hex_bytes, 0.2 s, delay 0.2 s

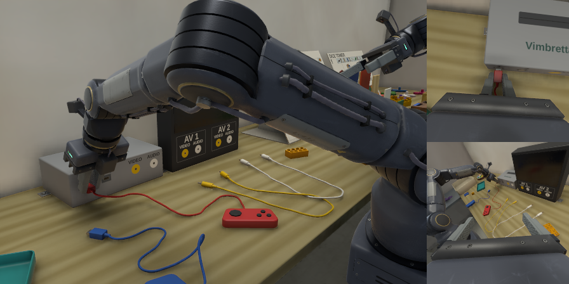R 348 95 892, -85 42 -32, -20 30 93, 110. L -258 310 696, -36 87 33, 68 0 74, 18. Camera 365, 0 29 96, 100 -1 0

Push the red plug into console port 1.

7FD7F57FA8008008000008357FD80D80081F7FEFFF
